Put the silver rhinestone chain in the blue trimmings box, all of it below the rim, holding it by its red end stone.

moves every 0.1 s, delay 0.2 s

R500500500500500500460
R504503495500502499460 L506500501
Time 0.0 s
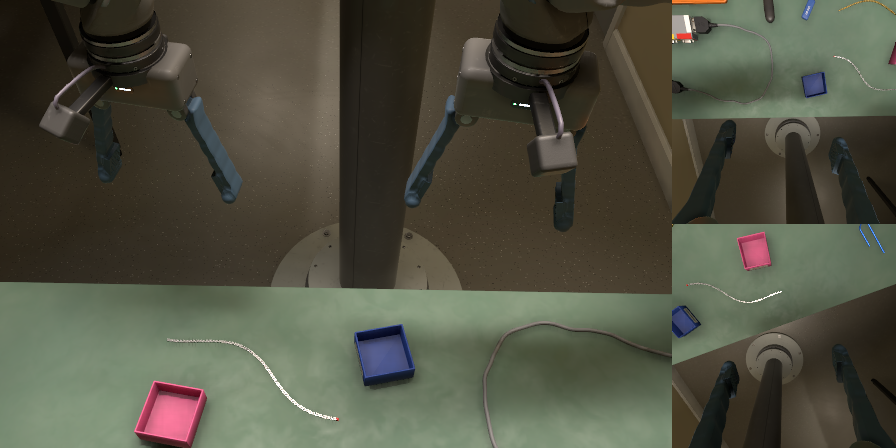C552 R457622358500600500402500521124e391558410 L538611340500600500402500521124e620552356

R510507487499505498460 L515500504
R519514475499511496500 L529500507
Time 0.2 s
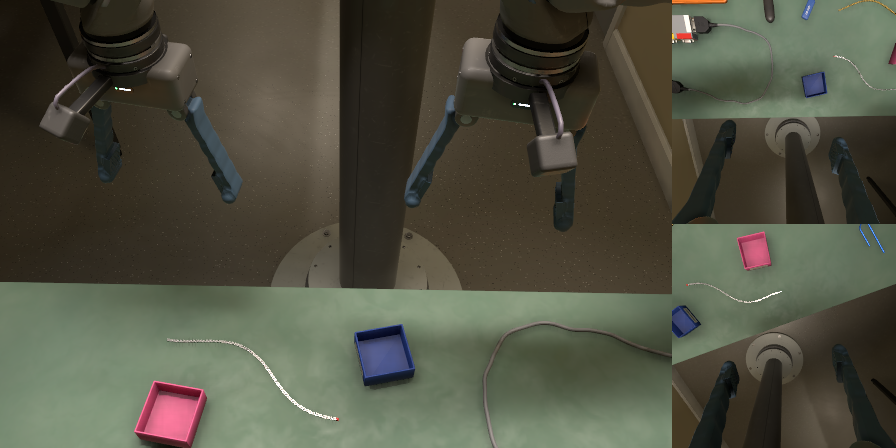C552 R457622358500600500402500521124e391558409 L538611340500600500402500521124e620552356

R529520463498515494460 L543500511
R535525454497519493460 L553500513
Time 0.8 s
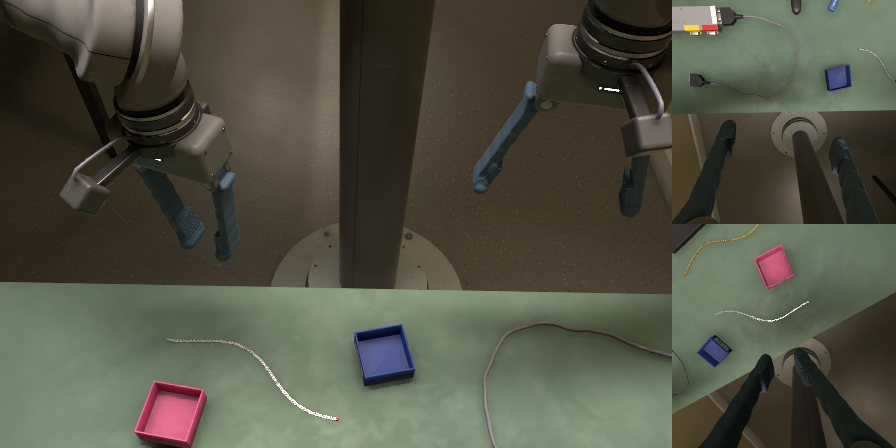C552 R471632339509599496412510546018e403569398 L559611346499600500402499521124e639554369

R539531449493522493500e537536480 L517500505
R538534450493522493500
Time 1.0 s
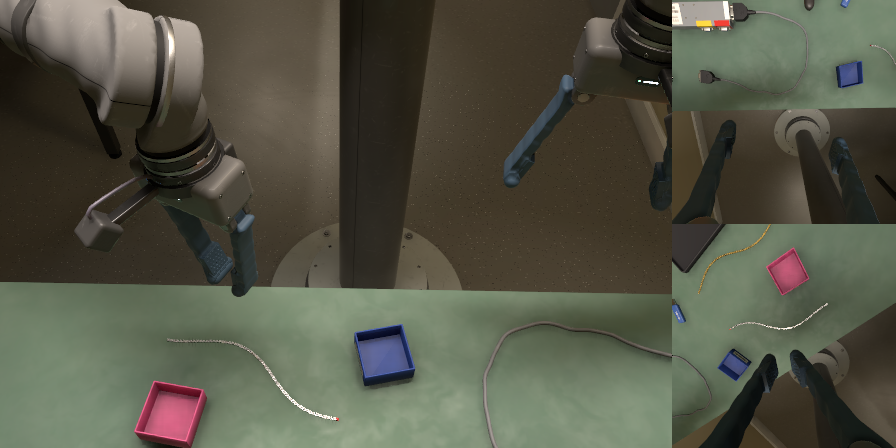C552 R478637331513599492419515556018e409574394 L565612347499600500402499521124e644555374

R536536451492522493500
R534541453492522494500
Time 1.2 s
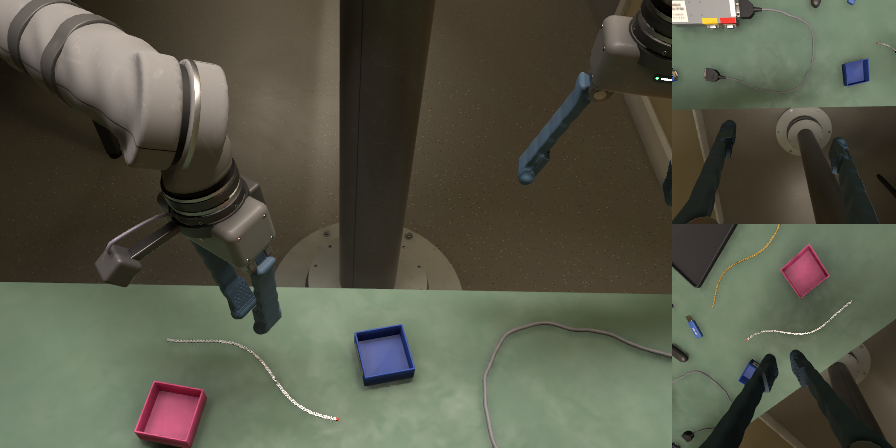C552 R484642323515598487427520565018e415579391 L567611348500600500402500521124e645555375

R531545457492522494500
R526544464492520495500
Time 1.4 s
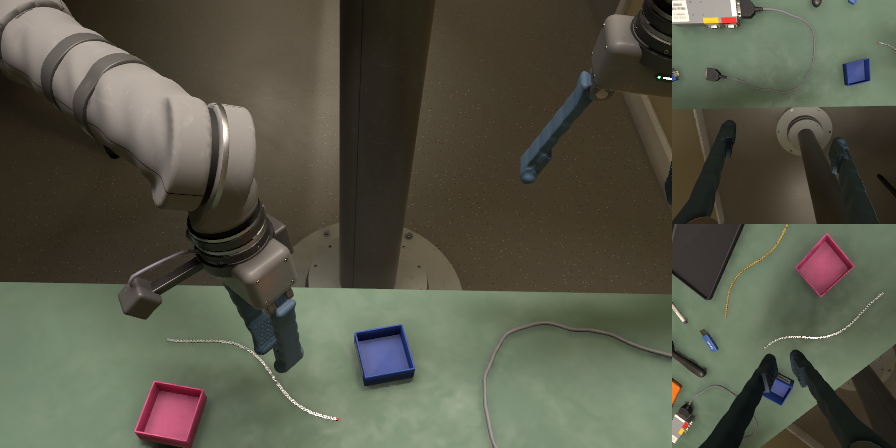C552 R489648315517597482436525573018e422585388 L567611348500600500402500521124e645555375

R520539473493517496500
R513528482494511498500 L500500500
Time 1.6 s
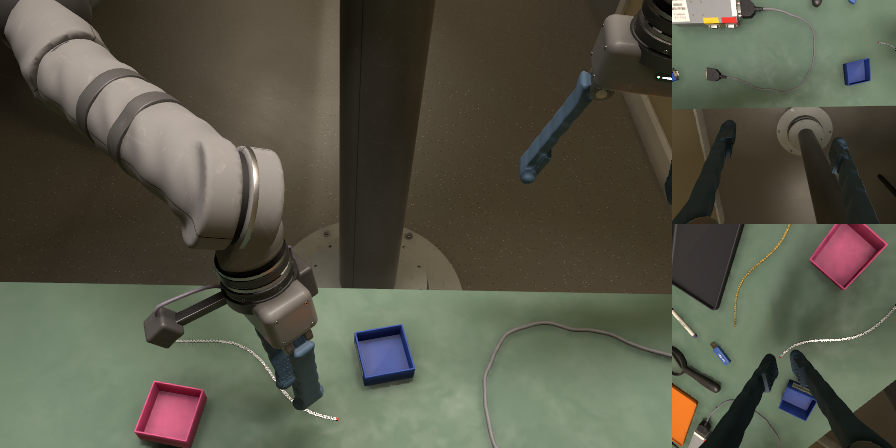C552 R494656309517596477446529579018e428590387 L567611348500600500402500521124e645555375

R507516490496506499500
hold
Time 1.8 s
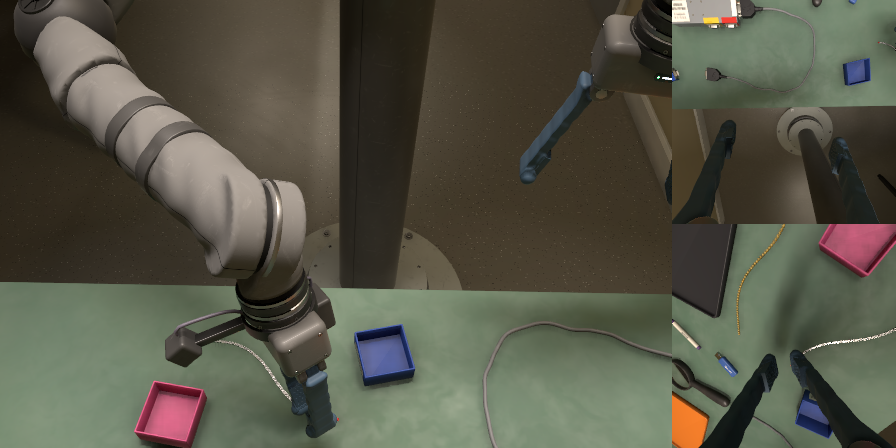C552 R497661305517595473453532582018e432594387 L567611348500600500402500521124e645555375

hold
hold
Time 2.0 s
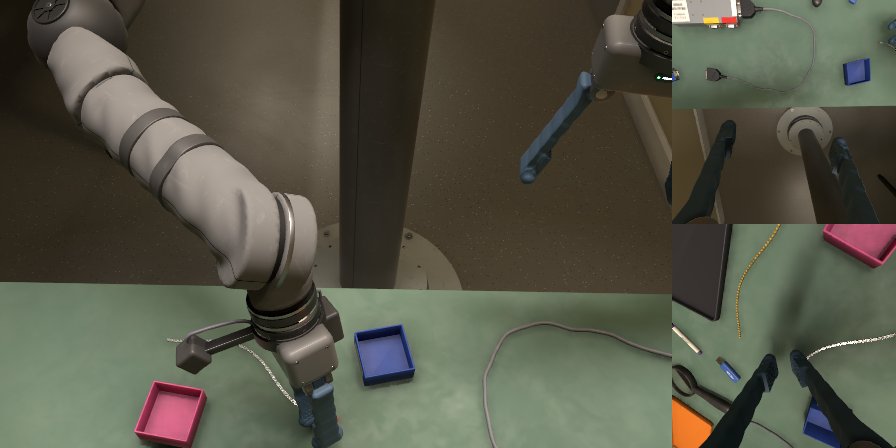C552 R498663304516594471454533582018e433596387 L567611348500600500402500521124e645555375

hold
R501501501
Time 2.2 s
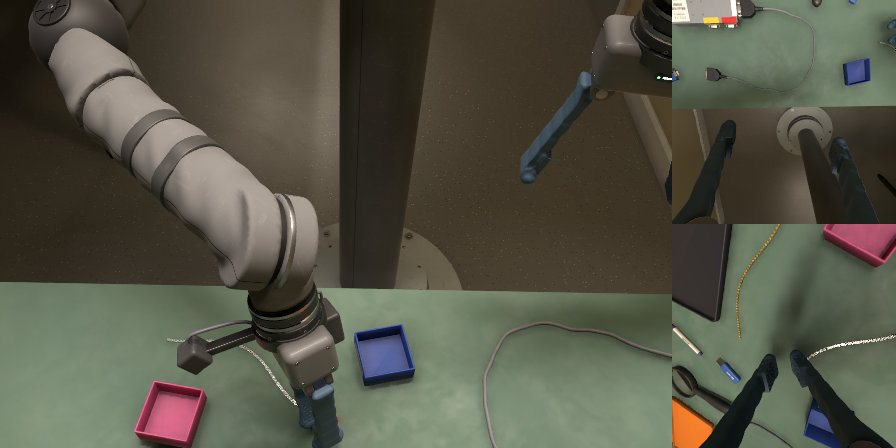C552 R498663304516594470454534582018e433596387 L567611348500600500402500521124e645555375

R503502502
R504504503
R505504503
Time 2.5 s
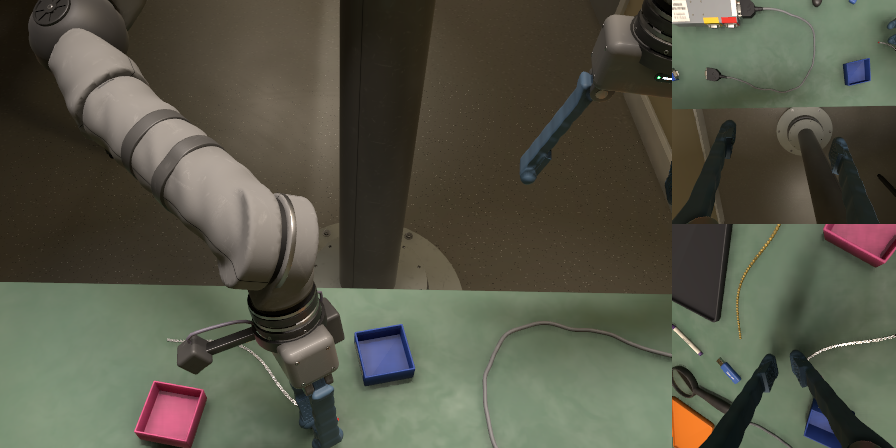C552 R498663304516594470454534582018e433596387 L567611348500600500402500521124e645555375

R505504504
R505504504
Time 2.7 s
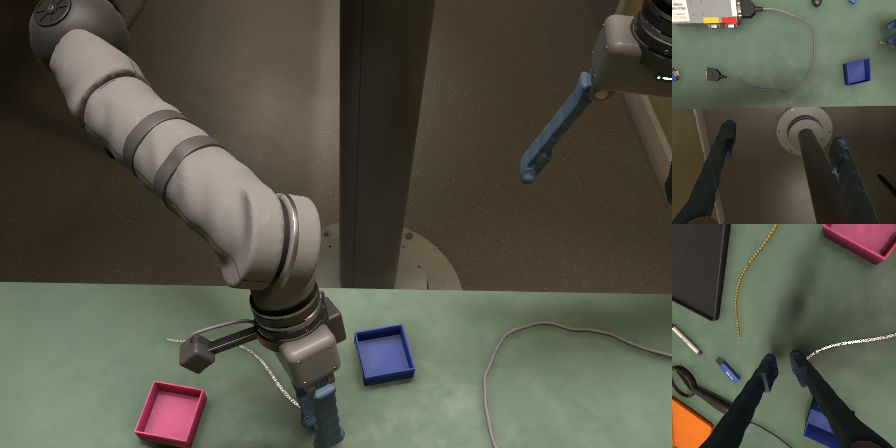C552 R498664305516594470454534582018e433596387 L567611348500600500402500521124e645555375

R505504504
R505504503
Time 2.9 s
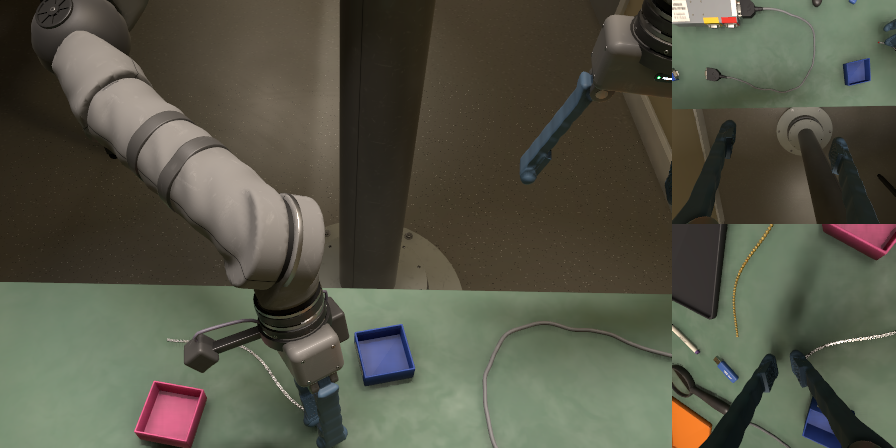C552 R499664305516594470454534582018e433597387 L567611348500600500402500521124e645555375

R505505503
R503506502
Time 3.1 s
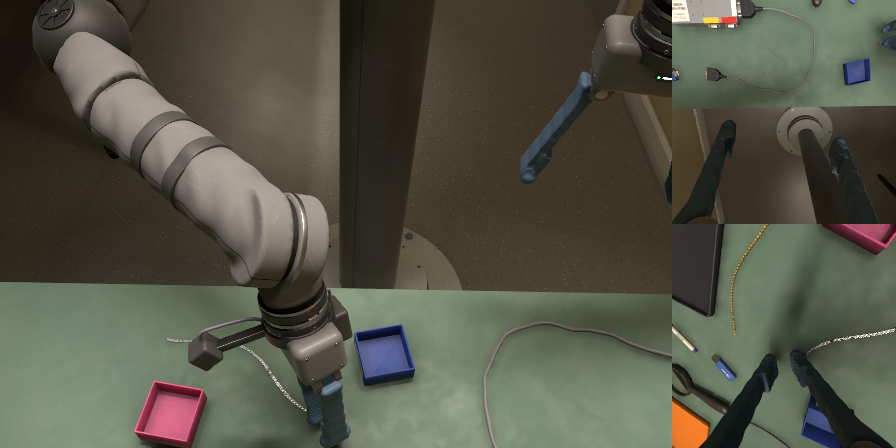C552 R500665306516594470454534582018e434597387 L567611348500600500402500521124e645555375

R501507501e502508502
R500507500
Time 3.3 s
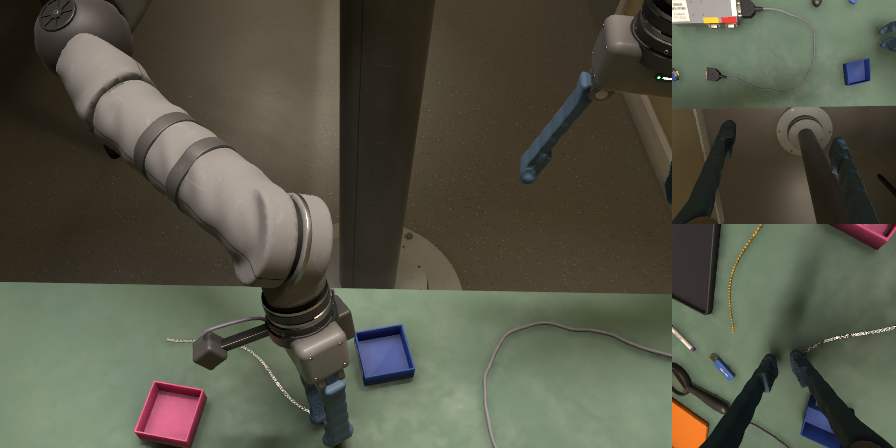C552 R501666306516594470454534582018e434598387 L567611348500600500402500521124e645555375

R500500500
hold
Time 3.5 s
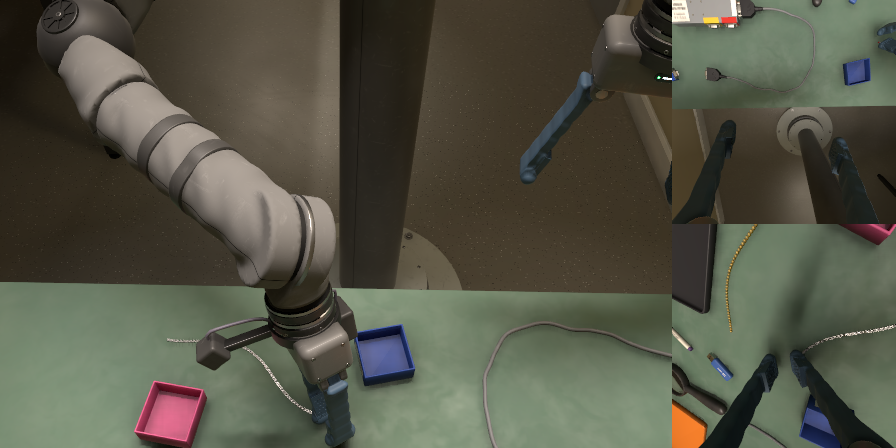C552 R501666307516594470454534582018e434599388 L567611348500600500402500521124e645555375

hold
hold
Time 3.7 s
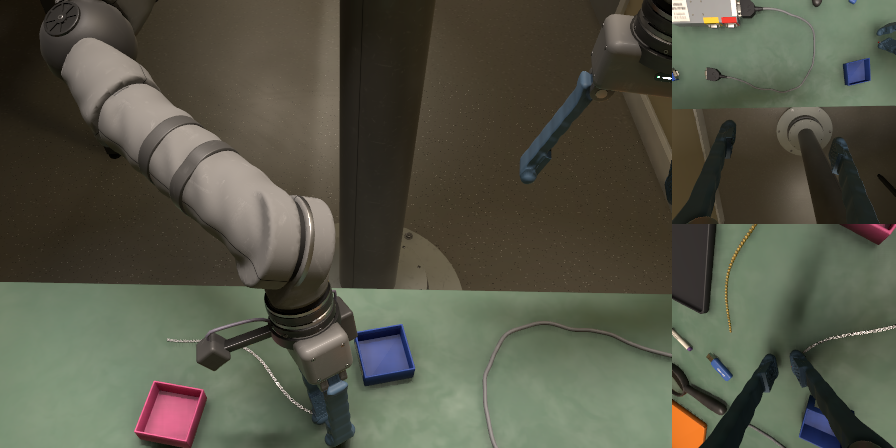C552 R501666307516594470454534582018e434599388 L567611348500600500402500521124e645555375

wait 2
R500501502500499500500
R498502509500492500500
R496502519500484500500
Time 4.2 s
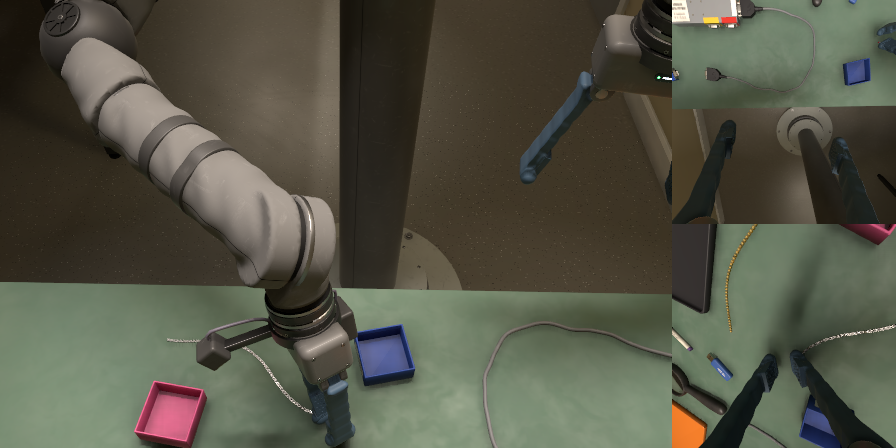C552 R501666307516594470454534582018e434599388 L567611348500600500402500521124e645555375

R494502530500478500500
R492502539500475499500
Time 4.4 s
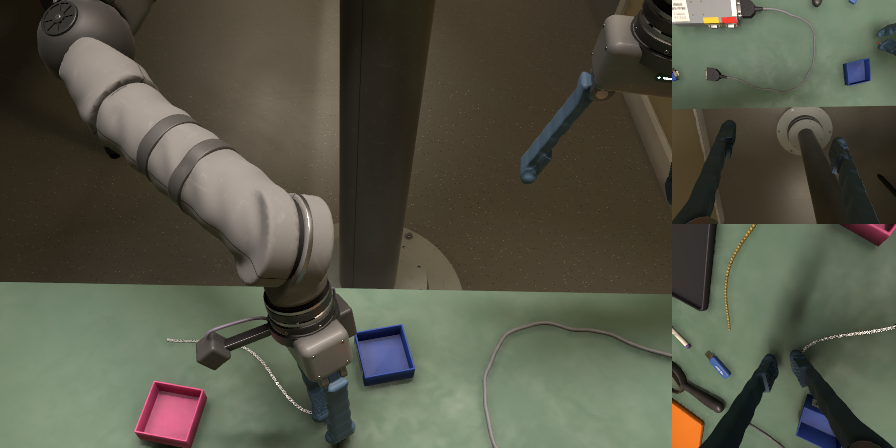C552 R501666309518594471449534579018e432599389 L567611348500600500402500521124e645555375

R490502547501474499500
R488502553501474500500
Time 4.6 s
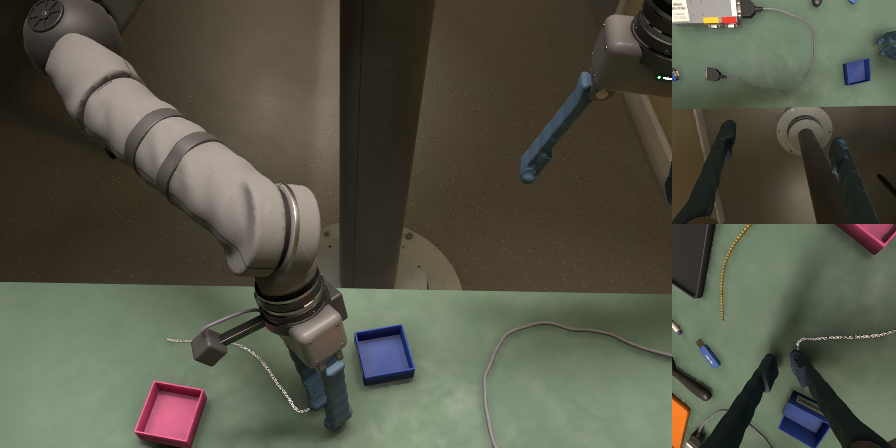C552 R499666314522594473439534571018e427599391 L567611348500600500402500521124e645555375

R486502557501474500500
R486502558501474500500
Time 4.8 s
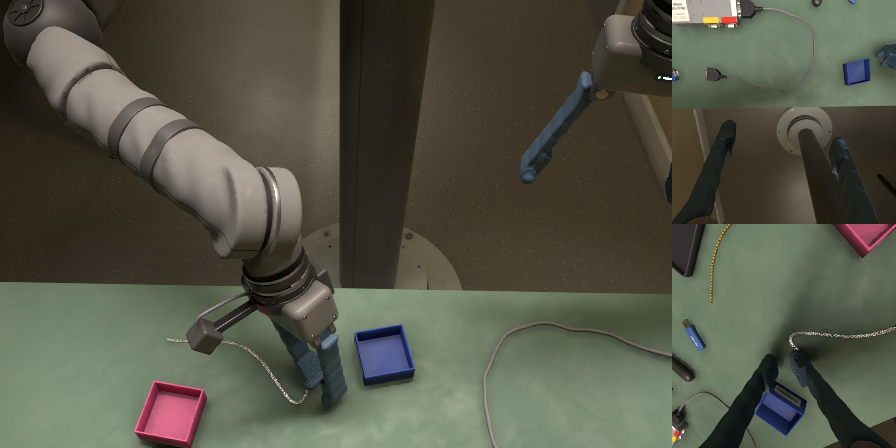C552 R498666322526594477429535561018e420599394 L567611348500600500402500521124e645555375

R486502556501473500500
R487502552501473500500
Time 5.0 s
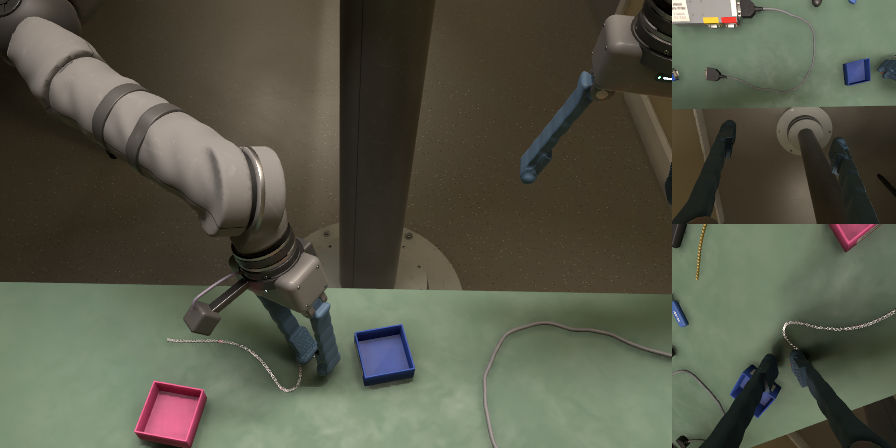C552 R495666331528594480421535551018e413598398 L567611348500600500402500521124e645555375

R489502547502473500500
R490502542502473500500
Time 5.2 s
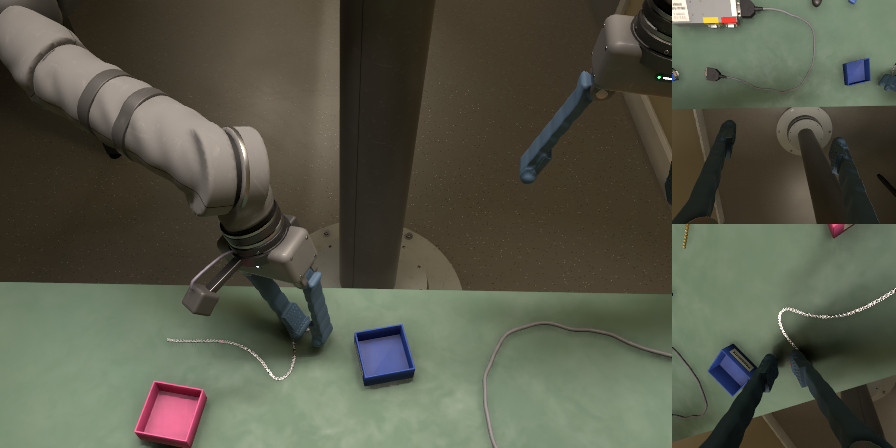C552 R493666340531594484414534538018e408597401 L567611348500600500402500521124e645555375

R492502535502473500500
R493502528501475500500
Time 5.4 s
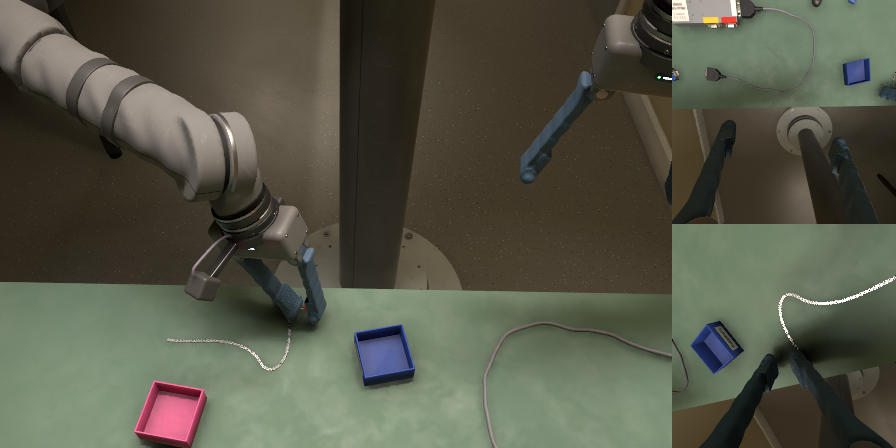C552 R492666346532594490409534525018e404596404 L567611348500600500402500521124e645555375

R495502519501482500500
R497501512
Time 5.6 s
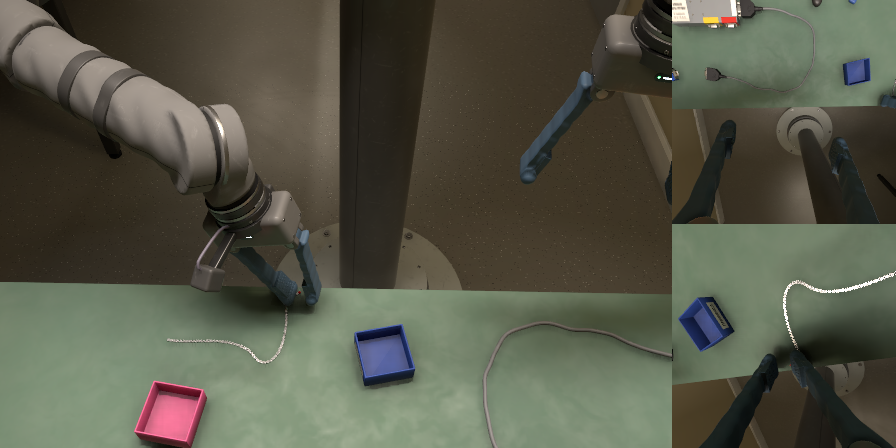C552 R490666351534594495407534512017e402594405 L567611348500600500402500521124e645555375

R499496506501495500500
R498491505501497500500
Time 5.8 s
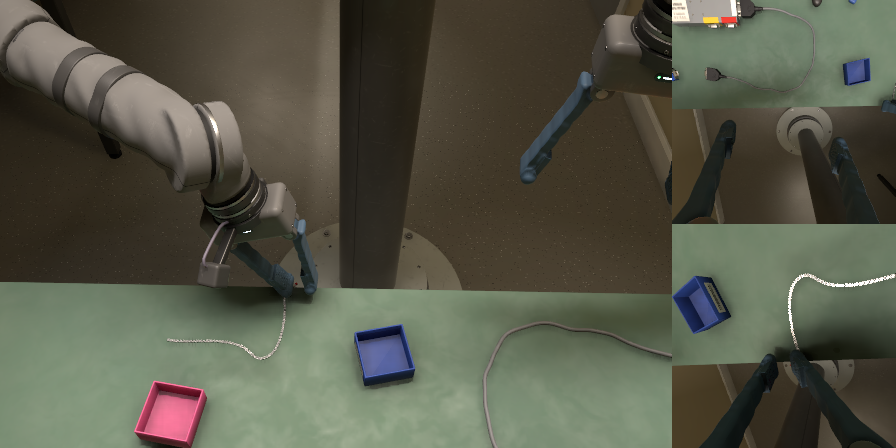C552 R490666353534594497406534505018e402593405 L567611348500600500402500521124e645555375

R489490511
R481493517
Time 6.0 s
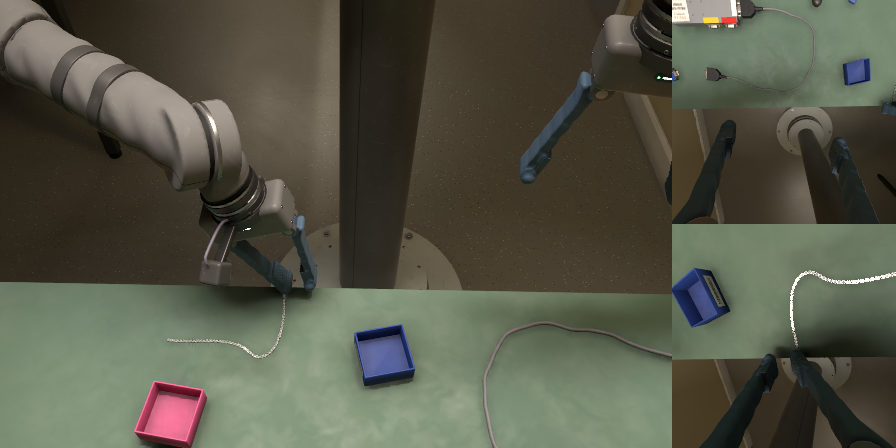C552 R489665354534594498406534504018e401593405 L567611348500600500402500521124e645555375

R481497516
hold
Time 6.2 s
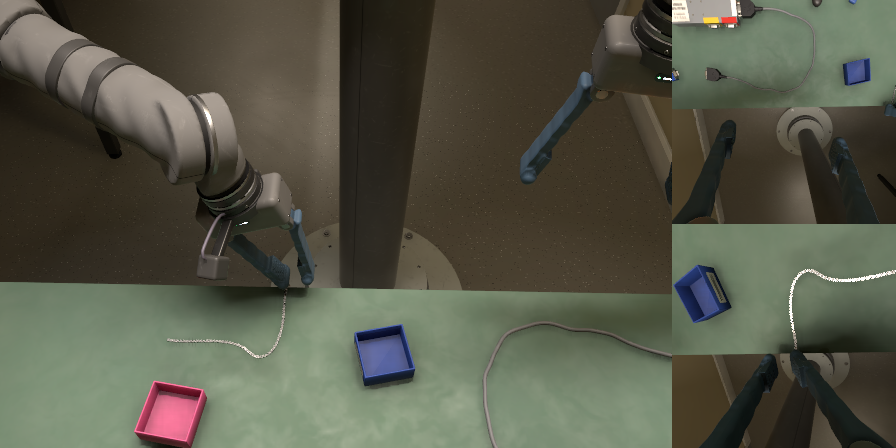C552 R487664357534594498406534503018e399591407 L567611348500600500402500521124e645555375

R496500504
hold
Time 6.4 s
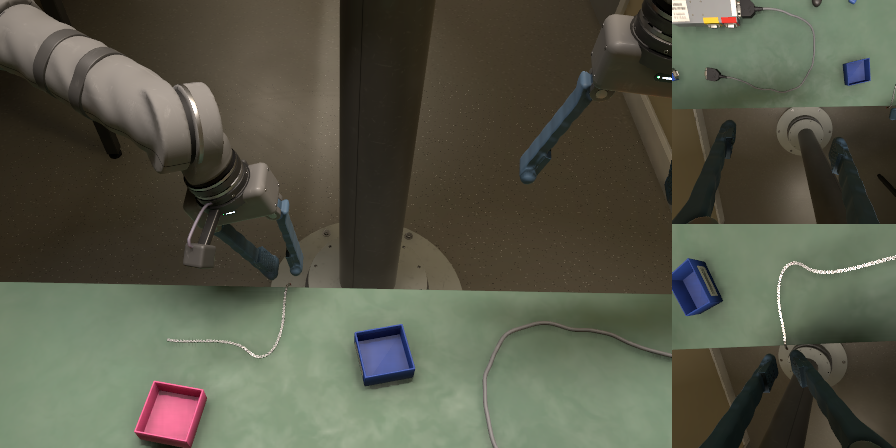C552 R484664359534594498406534503018e396591409 L567611348500600500402500521124e645555375

hold
hold
